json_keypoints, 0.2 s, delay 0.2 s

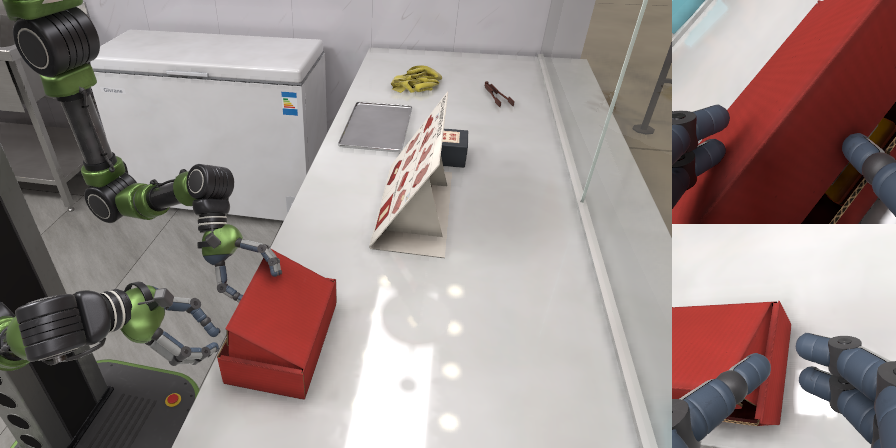R 544 -197 1003, 71 27 -65, 18 -96 -20, 16, tips 0 -17 146, 12 16 146, -12 16 146. L 544 21 926, 79 -35 -51, -61 -56 -56, 70, tips 0 45 146, 12 -41 147, -12 -43 147. Base. Camera 887 -710 1661, -19 78 -60, 97 23 -1
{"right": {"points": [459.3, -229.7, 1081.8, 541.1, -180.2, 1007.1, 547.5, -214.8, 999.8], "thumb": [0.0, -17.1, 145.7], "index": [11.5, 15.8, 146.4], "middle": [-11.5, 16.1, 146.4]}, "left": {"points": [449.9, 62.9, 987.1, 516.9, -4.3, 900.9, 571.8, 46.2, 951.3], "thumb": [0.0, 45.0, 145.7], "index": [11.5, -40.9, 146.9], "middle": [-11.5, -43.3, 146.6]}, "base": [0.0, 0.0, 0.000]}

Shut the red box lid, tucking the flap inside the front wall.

{"right": {"points": [459.6, -229.8, 1081.5, 541.4, -180.1, 1006.9, 547.7, -214.7, 999.5], "thumb": [0.0, -17.4, 145.8], "index": [11.5, 16.2, 146.5], "middle": [-11.5, 15.5, 146.5]}, "left": {"points": [444.3, 61.0, 970.4, 516.6, -1.4, 888.8, 561.7, 40.3, 930.5], "thumb": [0.0, 39.7, 145.7], "index": [11.5, -38.0, 146.9], "middle": [-11.5, -38.9, 146.4]}, "base": [0.0, 0.1, 0.000]}
